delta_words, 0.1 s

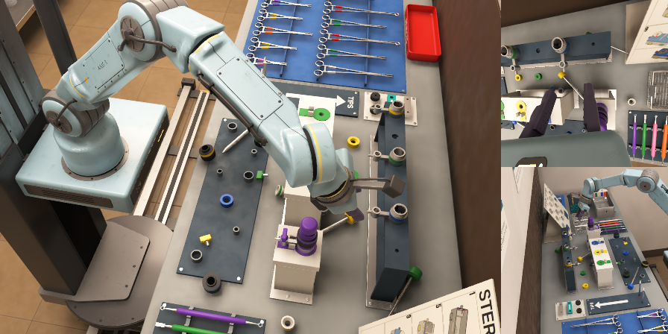R 180 688 462, 52 85 6, -4 10 -99, 44. Base. Camera 917, 0 77 63, 100 0 0

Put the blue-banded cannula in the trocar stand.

R right 45 down 16 away 22 tipnear 3 cw 5 tipleft 4 B500500500
